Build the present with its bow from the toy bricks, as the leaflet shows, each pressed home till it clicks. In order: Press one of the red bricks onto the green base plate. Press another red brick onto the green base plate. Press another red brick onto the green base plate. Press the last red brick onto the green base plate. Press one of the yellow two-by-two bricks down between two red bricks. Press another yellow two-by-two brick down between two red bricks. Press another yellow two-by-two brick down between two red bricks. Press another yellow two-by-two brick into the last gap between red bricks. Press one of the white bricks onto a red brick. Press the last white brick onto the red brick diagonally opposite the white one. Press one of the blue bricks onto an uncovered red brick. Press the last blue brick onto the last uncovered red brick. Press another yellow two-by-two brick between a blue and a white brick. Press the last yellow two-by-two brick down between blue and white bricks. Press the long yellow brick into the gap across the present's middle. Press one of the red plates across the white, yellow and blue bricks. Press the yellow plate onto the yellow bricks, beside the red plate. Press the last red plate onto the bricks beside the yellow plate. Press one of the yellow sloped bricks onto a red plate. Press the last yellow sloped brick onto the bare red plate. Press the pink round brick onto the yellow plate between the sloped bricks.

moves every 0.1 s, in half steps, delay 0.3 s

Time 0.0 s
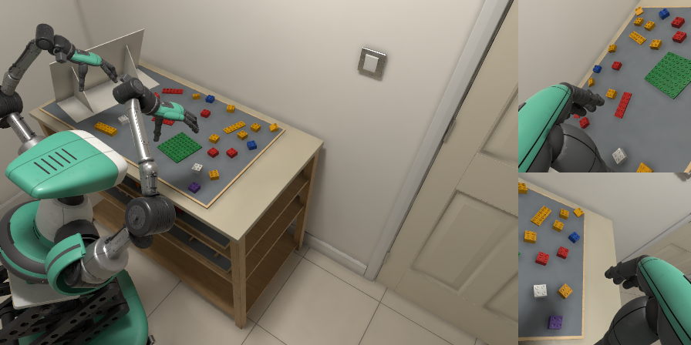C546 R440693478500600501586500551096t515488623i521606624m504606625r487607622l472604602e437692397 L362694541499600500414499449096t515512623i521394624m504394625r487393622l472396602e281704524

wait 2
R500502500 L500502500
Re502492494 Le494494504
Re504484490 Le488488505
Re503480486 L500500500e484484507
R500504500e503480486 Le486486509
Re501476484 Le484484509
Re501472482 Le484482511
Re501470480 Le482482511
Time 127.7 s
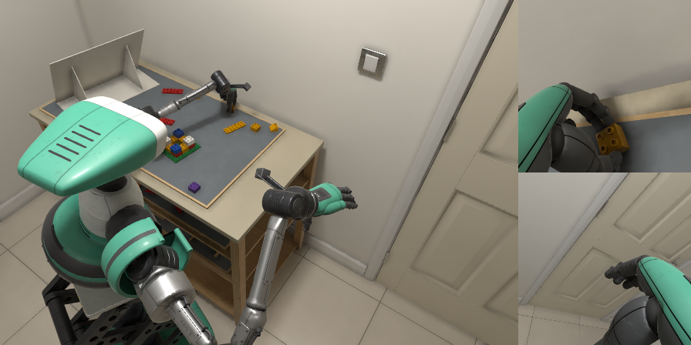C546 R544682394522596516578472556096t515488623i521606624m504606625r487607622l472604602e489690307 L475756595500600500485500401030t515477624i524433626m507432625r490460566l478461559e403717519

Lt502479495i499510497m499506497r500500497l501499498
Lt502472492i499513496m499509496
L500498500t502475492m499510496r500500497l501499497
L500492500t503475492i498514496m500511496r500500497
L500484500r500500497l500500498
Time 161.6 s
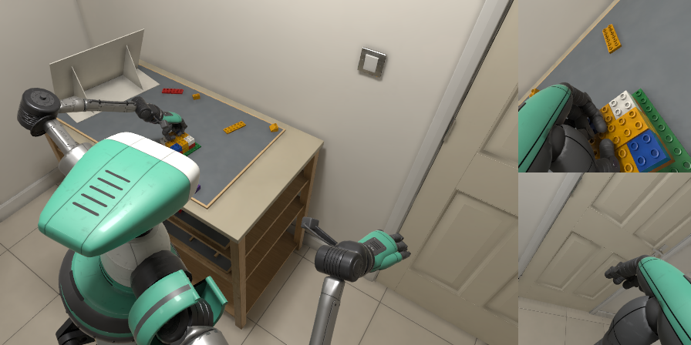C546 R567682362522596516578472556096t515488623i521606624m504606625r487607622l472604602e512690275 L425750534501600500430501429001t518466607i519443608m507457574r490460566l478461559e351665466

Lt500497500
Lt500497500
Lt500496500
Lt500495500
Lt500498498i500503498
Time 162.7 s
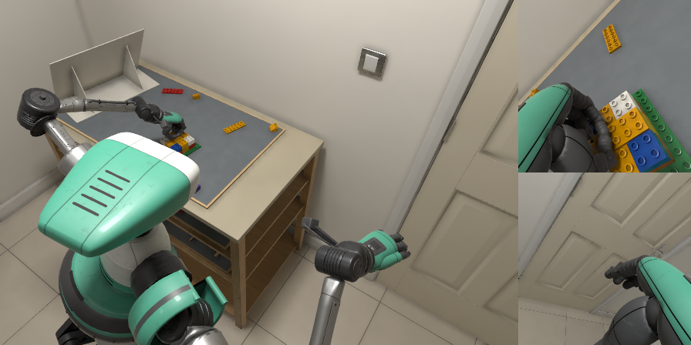C546 R567682362522596516578472556096t515488623i521606624m504606625r487607622l472604602e512690275 L425750534501600500430501429000t518460606i519449608m507456572r490460564l479461558e351665466

L498506500i500502499r500499499
L500514500
L500518500
L498522498t501496497i501503498
L498528498t502490495i502508495m500500499
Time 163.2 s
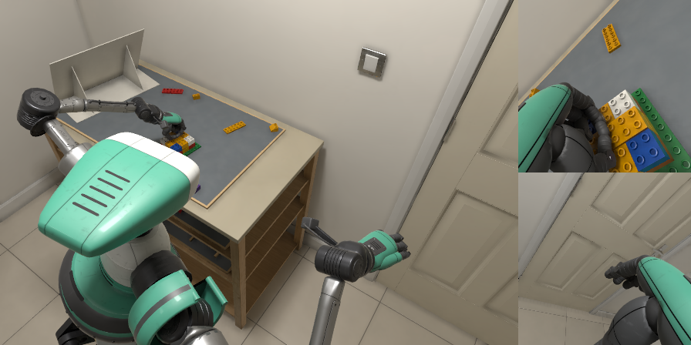C546 R567682362522596516578472556096t515488623i521606624m504606625r487607622l472604602e512690275 L425751534501600500430501429000t517460607i519449608m507456569r490459561l479460555e351665466

L500534498498502502500t502486493i502512493m500499498r500499498l500499498
L498538498t502486493m500500497r500499497
L498542498m500500497l500499498
Lm500500497r500499497l500499498
Lm500499498
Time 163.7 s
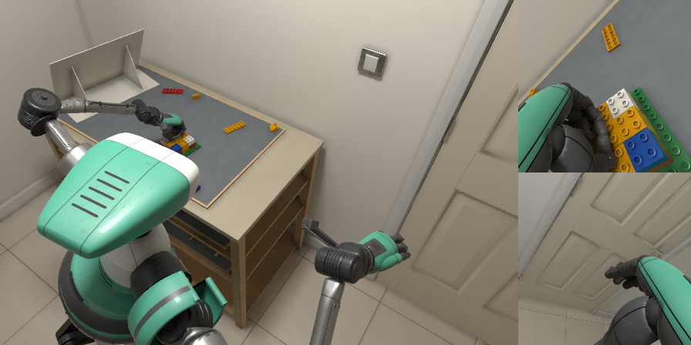C546 R567682361522596516578472556096t515488623i521606624m504606625r487607622l472604602e512690275 L425752534502600502430503429000t517460605i520450606m507456567r490458560l478459554e351665467

Lm500499498
hold
L498538498
L498524498
L498508496t502487494
L500496496t501493497i501505497m500501503r500501502l501501501
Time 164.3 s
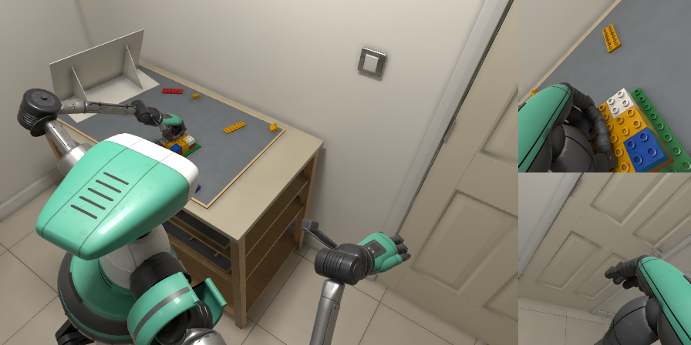C546 R567682361522596516578472556096t515488623i521606624m504606625r487607622l472604602e512690275 L425752534503600502430504429000t518460604i520450605m507455563r490457556l478458551e351665467

L500486498t500505500i499492500m500501506r500504504l500501503
L500478498t499513501i497483501m500502508r500502508l500502504
L498476500t500513502i497484502m500501508l501502507
L498470502500498500500t500510502i498490501
L496462508500496500500t500504500r500500502l501501503
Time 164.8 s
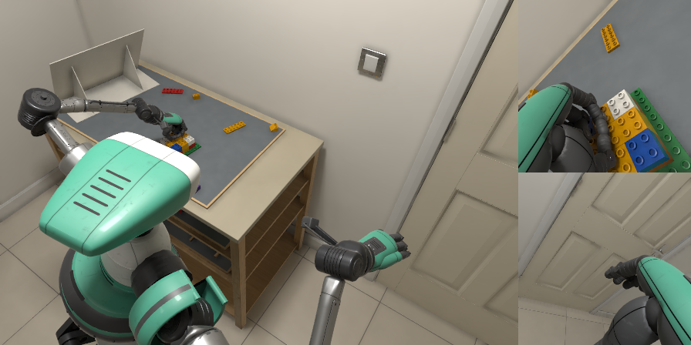C546 R567682362522596516578472556096t515488623i521606624m504606625r487607622l472604602e512690275 L425750534501600500429501429000t518462605i520446606m507456567r490460559l478459553e351665466

L487464523500492500500l500500501
L478472543500488500500t500499500r500500501
L467490566500482500500t500496499i500503499r499500500
L456506582500476500500t500499500i500502500r500500501
L450518592500472500500t500497499i500503499r500500499l500500499
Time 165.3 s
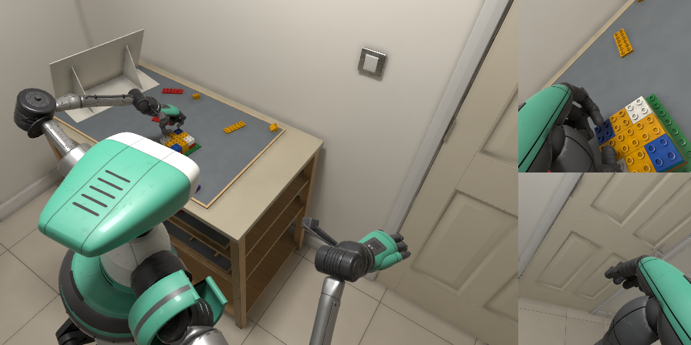C546 R567682362522596516578472556096t515488623i521606624m504606625r487607622l472604602e512690275 L423742537501600501432501426014t517474606i517432607m507457574r490460566l479461559e349663464

L448520594500470502500t500501501i500500501r500500501l501500500
L450522594500470502500l501500500
L452522588500472500500l500500501
L459522574502478500500t500501500
L468522555502484502500
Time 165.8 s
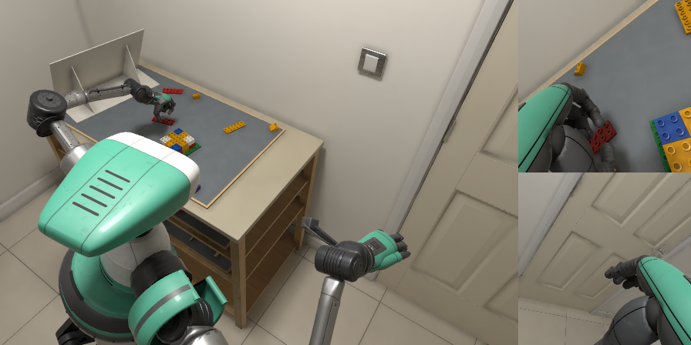C546 R567682362522596516578472556096t515488623i521606624m504606625r487607622l472604602e512690275 L410745562500600500454500411011t517472607i517434608m507457574r490460566l479461559e354672473

L481516533502490502500r500500499
L493512516502494502500
hold
hold
L500500500500500500500
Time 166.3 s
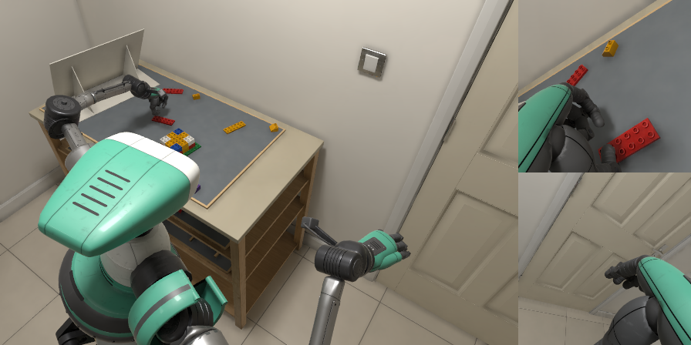C546 R567682362522596516578472556096t515488623i521606624m504606625r487607622l472604602e512690275 L403750575500600500466500406012t517473607i517434608m507457574r490460566l479461560e358680479

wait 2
L500514498
L500530496
L500544496
L500548498
L498542500
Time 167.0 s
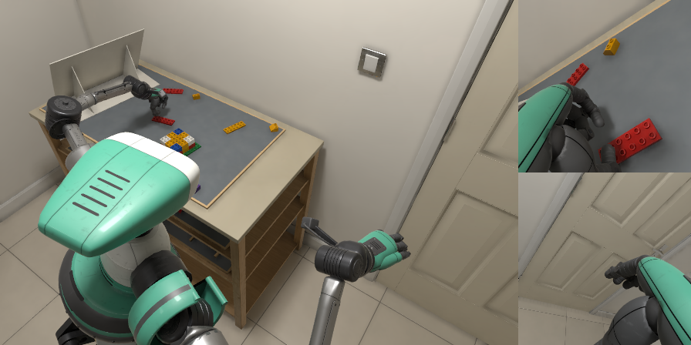C546 R567682362522596516578472556096t515488623i521606624m504606625r487607622l472604602e512690275 L403752575500600500466500406012t517473607i517434608m507457574r490460566l479461560e358680479

L498528500
L500514498
hold
hold
Lt500497500i500503500
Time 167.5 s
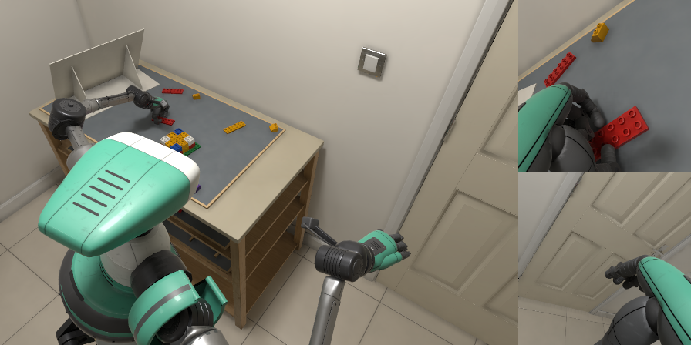C546 R567682362522596516578472556096t515488623i521606624m504606625r487607622l472604602e512690275 L403762575500600500466500406012t517473607i517434608m507457574r490460566l479461560e359683481

Lt500495500i500505500
hold
L500500500t500497500i500505500
Lt500500499i500502499l500500499
Lt501497497i501504497m500500498r500500497l500500497
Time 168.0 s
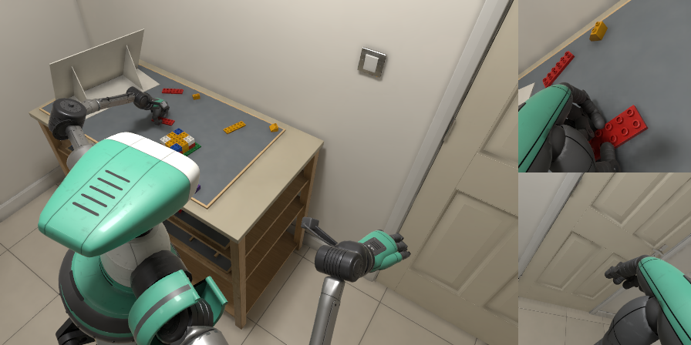C546 R567682362522596516578472556096t515488623i521606624m504606625r487607622l472604602e512690275 L403762574500600500466500406008t517470607i518437608m507457574r490460566l479461560e359683481

Lt501496497i501505497m500500497l501500497
Lt500497498i500503498m500500497r500500497
Lm500500497r500500497l501499497
Lm500500497
Lm500500497r500500497l500500498
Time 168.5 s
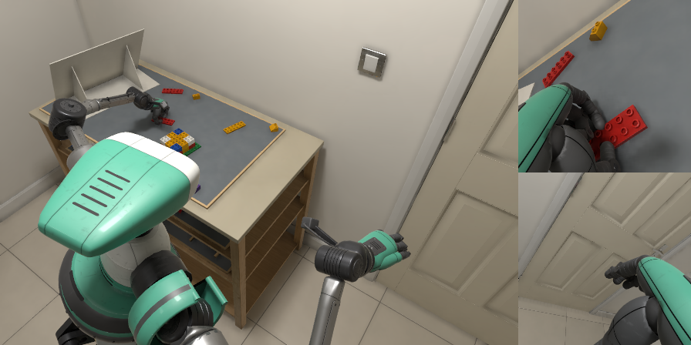C546 R567682362522596516578472556096t515488623i521606624m504606625r487607622l472604602e512690275 L403763574500600500466500406007t518470606i518438608m507457571r490460563l479461557e359683481

Lm500500497r500499497l500500498
hold
L500498500m500499498r500499498l500499498
L500490500
L500478500
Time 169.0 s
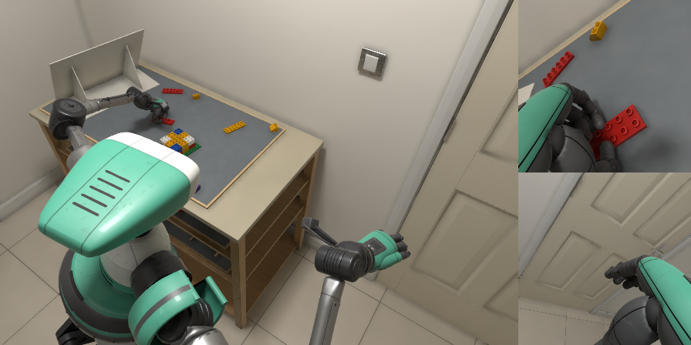C546 R567682362522596516578472556096t515488623i521606624m504606625r487607622l472604602e512690275 L403763574500600500466500406007t518469606i518437608m507457566r490459559l479460553e359683481

L500460500i501504498m500499498r500499499l500499499
L500444498
L502428498500498500500
L504424492500494500500
L509434482500484498500
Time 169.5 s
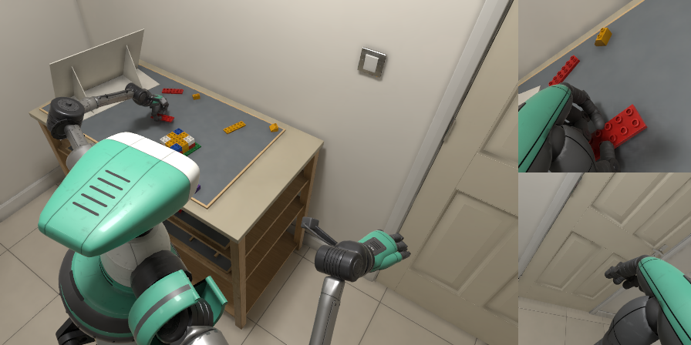C546 R567682362522596516578472556096t515488623i521606624m504606625r487607622l472604602e512690275 L403757574500600500466500406008t518469606i518437608m507455564r490458557l478459552e358682480

L515450467500472498500e499446480
L522470451498458500500i501505498r499499500e505440480
L527484441498448500500t500497498i501506497r499499499
L531494435500440500500t500496498i501507497
L533500430500436498500t500495497i501508496
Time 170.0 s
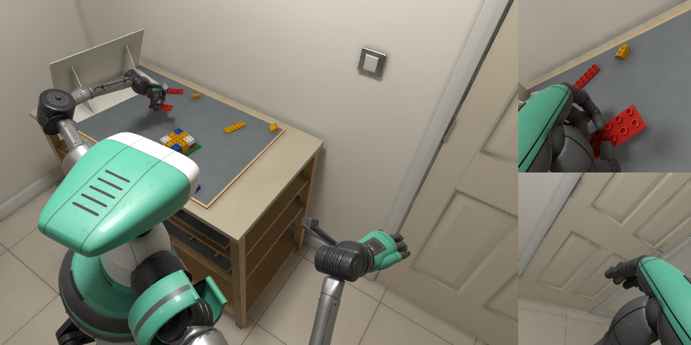C546 R567682362522596516578472556096t515488623i521606624m504606625r487607622l472604602e512690275 L406740568500600500486500401008t518469606i518437608m507455563r490458557l478458551e357668475

L533502428498436498500t500494497
L531502431498436498500t500493497i502509496m500500499
L531504433498440498500t500491496i502511495
L529508437498444500500
L522518449498456500500
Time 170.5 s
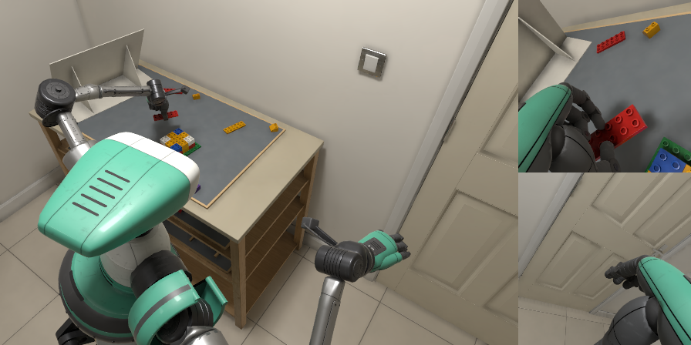C546 R567682362522596516578472556096t515488623i521606624m504606625r487607622l472604602e512690275 L414739550500600501541501409008t518469606i518438608m507455563r489457556l478458551e361662475

L514526465498468500500
L509532480496482498500
L504532492498492498500t500494497i501508496l500500499
L502526498t500496498i501506498
L500516498m500500501
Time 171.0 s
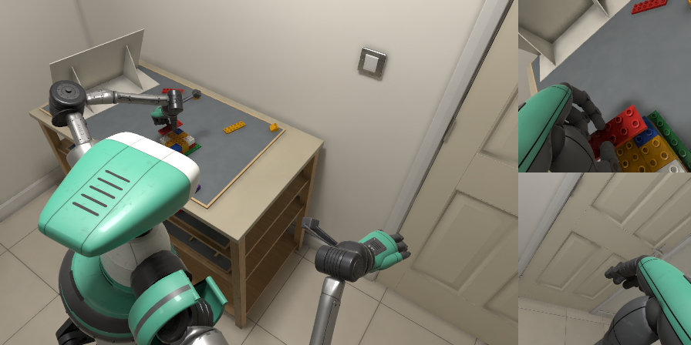C546 R567682362522596516578472556096t515488623i521606624m504606625r487607622l472604602e512690275 L419744538500600501570501428008t517469607i518438608m507455562r489457556l478458551e365669481

L500508500498500500500l501500501
L500502500
hold
hold
L500500502502498502500
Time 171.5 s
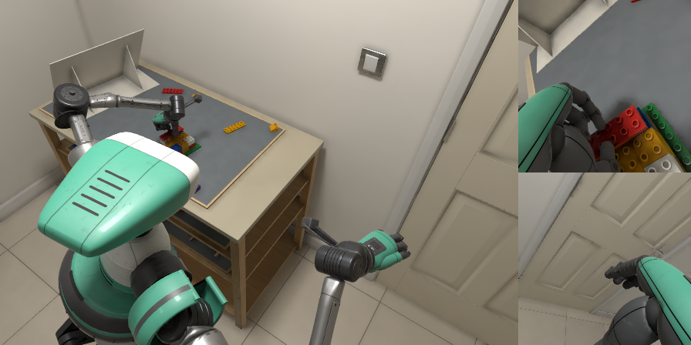C546 R567682362522596516578472556096t515488623i521606624m504606625r487607622l472604602e512690275 L419748538500600500570500429008t517469607i518438608m507455563r489457556l478458551e365671482

L498502504502498504500
L498506504502498504500
L498506504
L500506502
L500508500500500502500e506500504
L500510500
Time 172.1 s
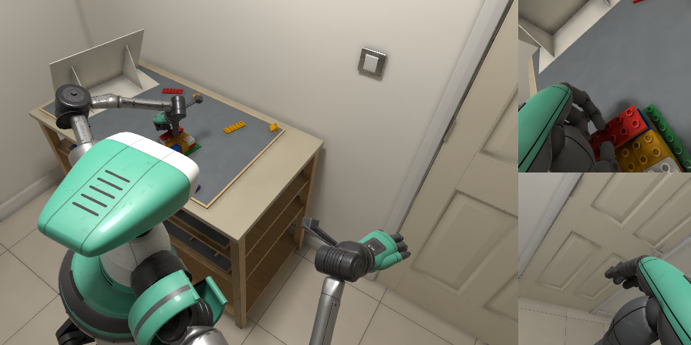C546 R567682362522596516578472556096t515488623i521606624m504606625r487607622l472604602e512690275 L419749539498600501571502430008t517469607i518438608m507455563r489457556l478458551e366673483

L500512500500500500500
L500518500t500495498i501507496
L500524500i502508496
L500528500t500494498i502509496
L498534502t501492497
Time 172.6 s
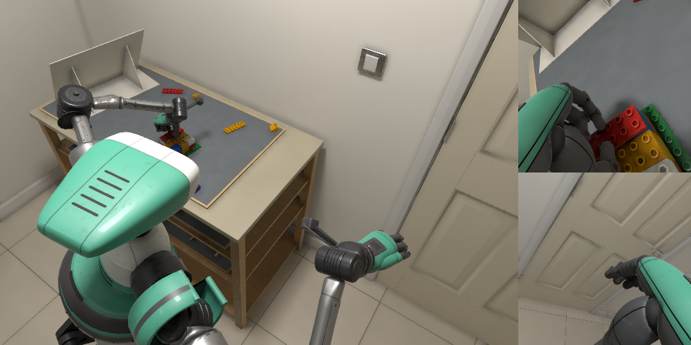C546 R567682361522596516578472556096t515488623i521606624m504606625r487607622l472604602e512690275 L419750539497600502571503430008t517469606i518438608m507455563r489457556l478458551e367673483

L498540502t501491497i502511497m500500499
L498542502i502511497
L498540502
hold
hold
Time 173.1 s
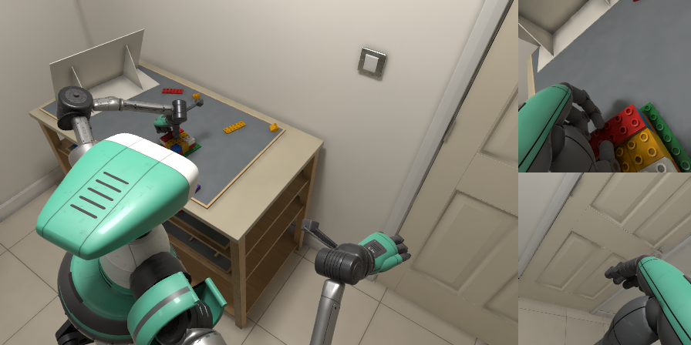C546 R567682360522596516578472556096t515488623i521606624m504606625r487607622l472604602e512690275 L419751539498600503572504430008t518469605i518437607m507455563r489457556l478458551e367675484

L498520502t501496499i501506499
L498504502t500500501i500501500
L500502502t500501500i500499500
L500500502t500502500i500498500
L498494500
L498484498
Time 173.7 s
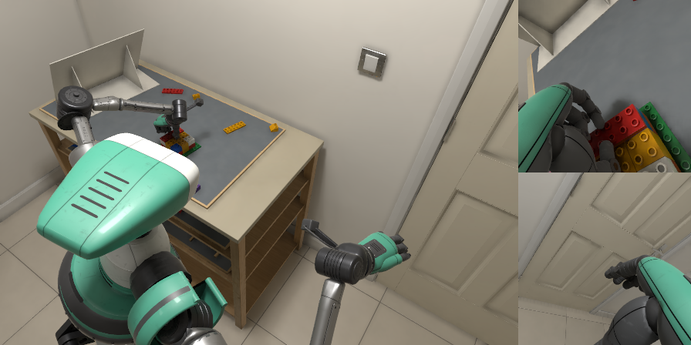C546 R567682362522596516578472556096t515488623i521606624m504606625r487607622l472604602e512690275 L419751539498600502571503430008t518469605i518437607m507455562r489457556l478458551e367674484

L502470498t500501500m500501504r500501502l500501502
L504460502t500501501i500499501m500501506r500500504l500502504
L518458507t500501501m500500506r500501503l500501503
L533462513500502500500t500501501m499500506r500502506l501502503e519504511
L549480520500504500500i499499500m499500505l501502503e541494518
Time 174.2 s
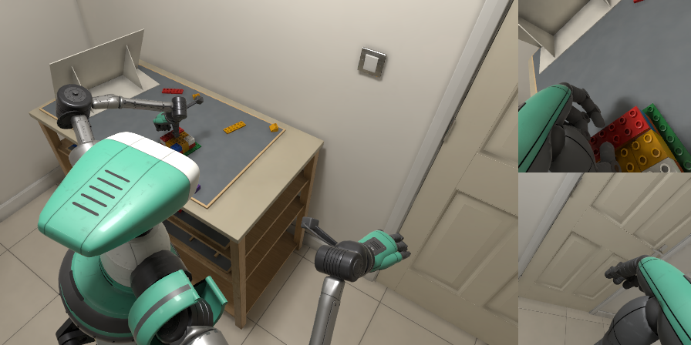C546 R567682362522596516578472556096t515488623i521606624m504606625r487607622l472604602e512690275 L419748539497600501571503430011t518471605i518435607m507456563r489458557l478459552e367672483

L563494527500506498500m500500504r500501505l501501503e563478521
L580504533500506498500r500500502e587468522
L594508538500508498500r500500502l501500501e607468521
L604514539500508498500m500500501l500500501
L606514541500508498500
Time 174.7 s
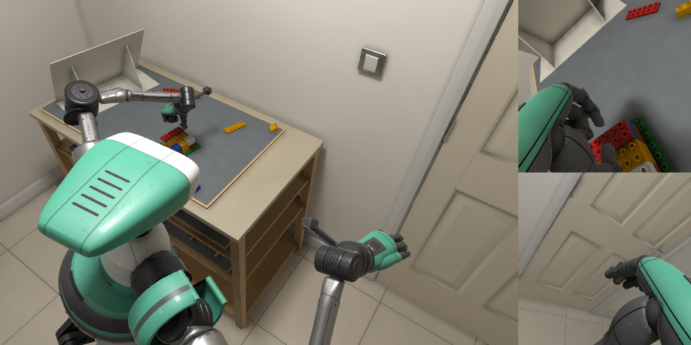C546 R567682362523596516578472556096t515488623i521606624m504606625r487607622l472604602e512690275 L428741543497600501570503429012t518472606i517433608m506456573r490460564l479462557e375670486

L604514541500508496500l500499501
L604514541500510496500
L600514542502508496500
L596514540502508498500
L584514534502506498500
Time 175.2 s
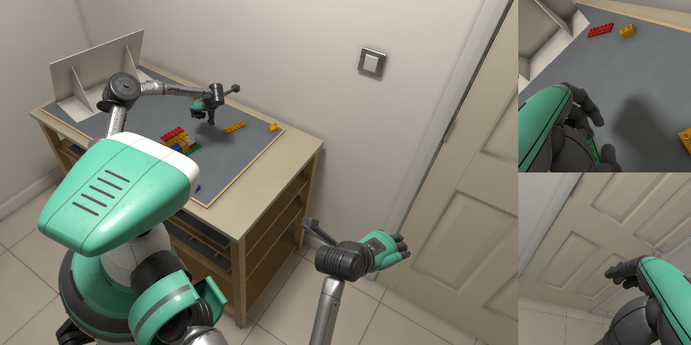C546 R567682362522596516578472556096t515488623i521606624m504606625r487607622l472604602e512690275 L457745555498600500565501424013t518472606i517433608m506456574r490460566l478461559e410668490

L567514527502506498500
L545512518e546548490
L523510511e518538497
L506506506
hold
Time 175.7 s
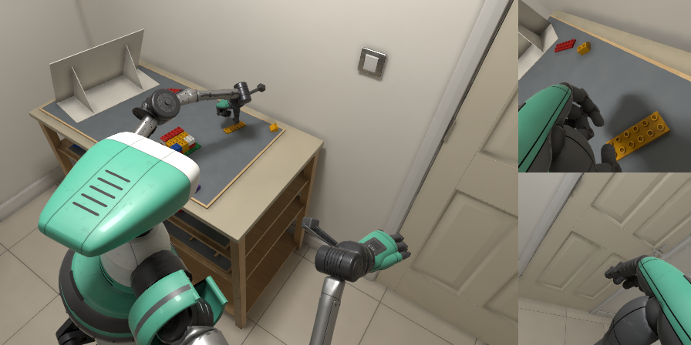C546 R567682362522596516578472556096t515488623i521606624m504606625r487607622l472604602e512690275 L478750563499600499560500420013t518472606i517433608m506456574r490460566l478461560e432681488

hold
hold
L498502500
L494514502
L490528502500498500500
L490540502
